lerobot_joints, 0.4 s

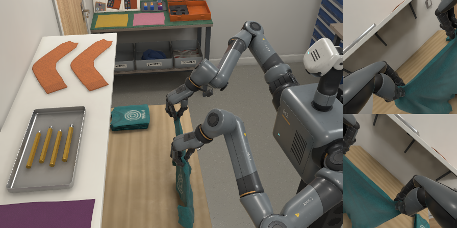R joints -40 111 51 139 74 -60 67, 490 -255 393, 6 0 -100, 100 -4 6, 0, tips 16 39 123, 24 51 125, 6 52 125, -13 47 121. L joints 63 36 -46 123 45 -100 63, 521 -28 393, 5 -1 -100, -96 29 -5, 0, tips 16 -37 124, 24 -54 126, 6 -54 126, -13 -48 121. Torso joints 735. Base. Camera 732 771 1273, -16 -75 -64, -97 22 -2
{"right_j1.pos": -39.9, "right_j2.pos": 111.4, "right_j3.pos": 50.5, "right_j4.pos": 138.6, "right_j5.pos": 73.9, "right_j6.pos": -60.0, "right_j7.pos": 66.9, "right_grip.pos": 0, "right_thumb_x.pos": 15.7, "right_thumb_y.pos": 38.7, "right_thumb_z.pos": 123.3, "right_index_x.pos": 23.8, "right_index_y.pos": 50.9, "right_index_z.pos": 125.1, "right_middle_x.pos": 5.6, "right_middle_y.pos": 52.0, "right_middle_z.pos": 125.4, "right_ring_x.pos": -12.6, "right_ring_y.pos": 47.2, "right_ring_z.pos": 120.8, "left_j1.pos": 63.3, "left_j2.pos": 35.5, "left_j3.pos": -45.9, "left_j4.pos": 123.0, "left_j5.pos": 44.6, "left_j6.pos": -99.9, "left_j7.pos": 62.7, "left_grip.pos": 0, "left_thumb_x.pos": 15.6, "left_thumb_y.pos": -37.2, "left_thumb_z.pos": 124.2, "left_index_x.pos": 24.0, "left_index_y.pos": -53.6, "left_index_z.pos": 125.8, "left_middle_x.pos": 5.6, "left_middle_y.pos": -54.1, "left_middle_z.pos": 125.8, "left_ring_x.pos": -12.6, "left_ring_y.pos": -47.8, "left_ring_z.pos": 120.8, "t1.pos": 734.9, "forward.pos": 0.0, "left.pos": 0.0, "turn_left.pos": 0.0}

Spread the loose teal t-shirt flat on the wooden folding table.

{"right_j1.pos": -39.2, "right_j2.pos": 101.8, "right_j3.pos": 50.2, "right_j4.pos": 137.8, "right_j5.pos": 74.5, "right_j6.pos": -63.4, "right_j7.pos": 57.4, "right_grip.pos": 0, "right_thumb_x.pos": 22.7, "right_thumb_y.pos": 76.4, "right_thumb_z.pos": 102.6, "right_index_x.pos": 21.8, "right_index_y.pos": 25.6, "right_index_z.pos": 112.0, "right_middle_x.pos": 5.6, "right_middle_y.pos": 39.0, "right_middle_z.pos": 118.3, "right_ring_x.pos": -13.1, "right_ring_y.pos": 47.7, "right_ring_z.pos": 120.4, "left_j1.pos": 68.8, "left_j2.pos": 28.4, "left_j3.pos": -49.5, "left_j4.pos": 115.2, "left_j5.pos": 44.2, "left_j6.pos": -96.6, "left_j7.pos": 61.4, "left_grip.pos": 0, "left_thumb_x.pos": 22.4, "left_thumb_y.pos": -78.1, "left_thumb_z.pos": 102.1, "left_index_x.pos": 21.9, "left_index_y.pos": -28.0, "left_index_z.pos": 113.4, "left_middle_x.pos": 5.6, "left_middle_y.pos": -39.9, "left_middle_z.pos": 118.4, "left_ring_x.pos": -13.0, "left_ring_y.pos": -47.8, "left_ring_z.pos": 120.9, "t1.pos": 735.0, "forward.pos": 0.0, "left.pos": 0.0, "turn_left.pos": 0.0}
